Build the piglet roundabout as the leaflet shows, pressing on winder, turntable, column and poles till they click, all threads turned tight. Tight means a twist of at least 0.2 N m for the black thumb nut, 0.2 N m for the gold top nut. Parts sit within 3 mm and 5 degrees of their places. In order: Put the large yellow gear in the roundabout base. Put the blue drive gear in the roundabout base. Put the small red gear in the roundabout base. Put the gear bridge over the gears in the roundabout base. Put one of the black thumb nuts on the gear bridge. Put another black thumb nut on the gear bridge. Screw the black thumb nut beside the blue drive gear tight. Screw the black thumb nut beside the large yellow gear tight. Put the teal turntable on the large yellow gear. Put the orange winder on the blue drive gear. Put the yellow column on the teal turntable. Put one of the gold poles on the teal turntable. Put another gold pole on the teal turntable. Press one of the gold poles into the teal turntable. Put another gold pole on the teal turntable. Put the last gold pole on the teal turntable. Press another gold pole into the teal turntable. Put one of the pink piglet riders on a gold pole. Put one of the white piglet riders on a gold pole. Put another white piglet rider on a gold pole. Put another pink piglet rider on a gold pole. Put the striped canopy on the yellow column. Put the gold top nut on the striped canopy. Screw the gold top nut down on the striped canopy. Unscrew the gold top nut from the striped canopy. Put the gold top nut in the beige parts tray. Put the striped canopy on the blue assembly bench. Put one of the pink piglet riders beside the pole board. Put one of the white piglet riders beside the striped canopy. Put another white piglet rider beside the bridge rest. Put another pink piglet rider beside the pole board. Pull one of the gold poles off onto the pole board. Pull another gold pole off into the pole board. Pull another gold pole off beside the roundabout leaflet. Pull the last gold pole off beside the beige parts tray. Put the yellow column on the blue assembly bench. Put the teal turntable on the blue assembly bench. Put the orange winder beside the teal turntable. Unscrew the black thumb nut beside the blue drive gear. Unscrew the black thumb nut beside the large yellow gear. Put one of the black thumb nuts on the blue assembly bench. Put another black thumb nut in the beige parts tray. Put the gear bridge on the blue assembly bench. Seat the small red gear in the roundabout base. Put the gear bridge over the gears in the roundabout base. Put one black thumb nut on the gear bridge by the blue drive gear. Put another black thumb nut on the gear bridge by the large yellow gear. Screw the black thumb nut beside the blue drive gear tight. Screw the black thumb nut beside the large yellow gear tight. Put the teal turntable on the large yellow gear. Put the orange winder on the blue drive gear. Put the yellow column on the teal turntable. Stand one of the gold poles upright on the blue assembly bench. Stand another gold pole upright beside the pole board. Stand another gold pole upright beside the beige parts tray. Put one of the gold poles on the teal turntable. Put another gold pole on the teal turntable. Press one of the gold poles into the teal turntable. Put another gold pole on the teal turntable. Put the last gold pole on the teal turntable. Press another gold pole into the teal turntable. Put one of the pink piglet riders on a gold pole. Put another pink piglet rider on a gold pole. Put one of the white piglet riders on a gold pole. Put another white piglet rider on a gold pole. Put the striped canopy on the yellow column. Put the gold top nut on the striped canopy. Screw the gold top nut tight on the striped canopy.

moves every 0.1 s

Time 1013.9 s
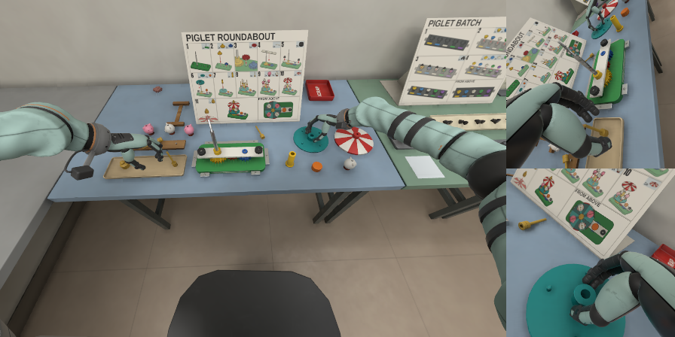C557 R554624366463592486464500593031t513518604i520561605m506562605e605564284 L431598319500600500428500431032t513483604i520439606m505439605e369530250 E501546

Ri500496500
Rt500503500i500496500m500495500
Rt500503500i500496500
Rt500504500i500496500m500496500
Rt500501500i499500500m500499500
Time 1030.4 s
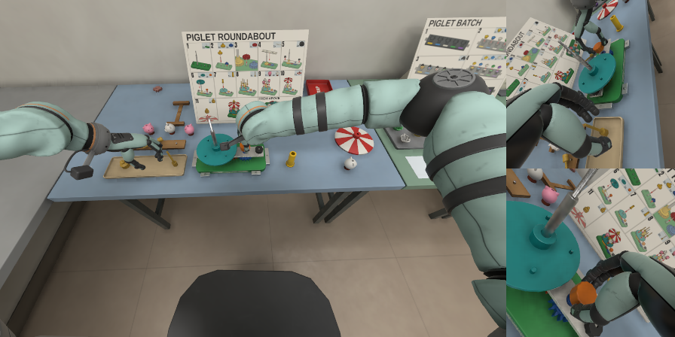C557 R493612343501600500477500597027t513519604i520558605m506559605e567542303 L431598319500600500428500431032t513483604i520439606m505439605e370530250 E501546

R499502500
R502499499500500501500
hold
R501499499
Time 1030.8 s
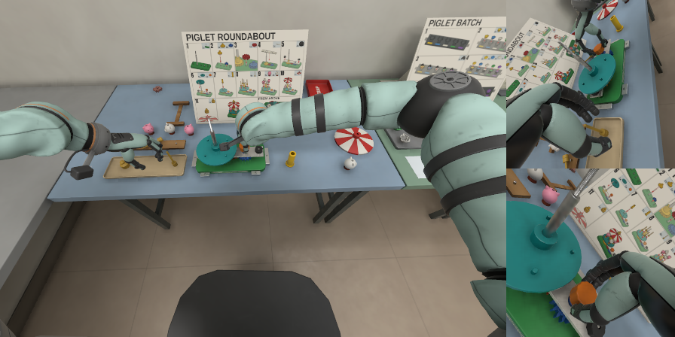C557 R492612344500600500477500597027t513519604i520558605m506559605e567543303 L431598319500600500428500431032t513483604i520439606m505439605e370530250 E501546

R501502499500500502500
R502504498499500503500
R502504498
R502503499
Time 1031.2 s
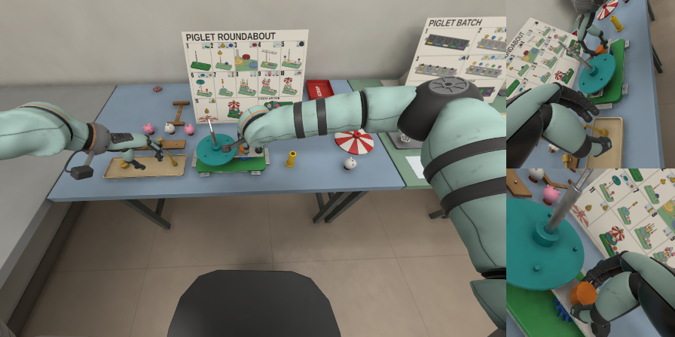C557 R493614343497600499477501597027t513519604i520558605m506559605e568545303 L431598319500600500428500431032t513483604i520439606m505439605e370530250 E501546

R501502499
R500502499
hold
hold
Rt500517496i499492498m499492498
